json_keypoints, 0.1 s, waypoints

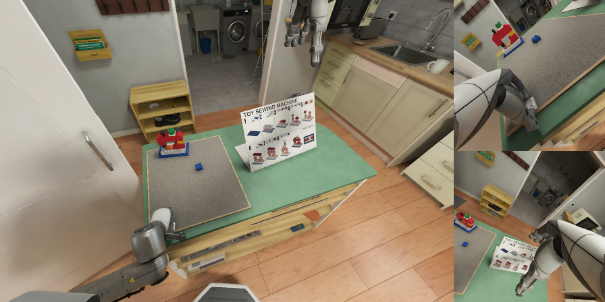R 584 -144 590, 0 0 -100, 99 16 0, 104, tips 9 -10 133, 25 112 135, 6 113 135, -11 113 131. L 375 232 15, 0 0 -100, -97 -25 0, 13, tips 16 -30 122, 18 -71 123, 7 -47 74, -11 -43 65. Base. Camera 133 4 736, 67 3 -74, 4 -100 0
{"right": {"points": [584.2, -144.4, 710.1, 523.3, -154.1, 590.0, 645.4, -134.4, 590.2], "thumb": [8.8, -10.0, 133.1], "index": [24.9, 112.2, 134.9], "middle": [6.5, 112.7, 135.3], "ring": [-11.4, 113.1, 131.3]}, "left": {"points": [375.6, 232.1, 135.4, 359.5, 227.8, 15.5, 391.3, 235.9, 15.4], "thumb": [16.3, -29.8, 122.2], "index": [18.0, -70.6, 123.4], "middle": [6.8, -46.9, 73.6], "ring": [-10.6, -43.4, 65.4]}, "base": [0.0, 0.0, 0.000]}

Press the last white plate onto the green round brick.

{"right": {"points": [585.0, -144.7, 710.2, 523.4, -153.7, 590.4, 645.7, -135.1, 589.9], "middle": [6.5, 112.7, 135.4]}, "left": {"points": [414.5, 233.9, 163.8, 404.5, 231.0, 43.9, 423.9, 235.9, 43.8], "thumb": [17.2, -37.5, 120.2], "index": [19.0, -62.5, 121.2], "middle": [6.8, -46.9, 70.0], "ring": [-10.6, -44.6, 61.8]}, "base": [0.0, 0.3, -0.001]}
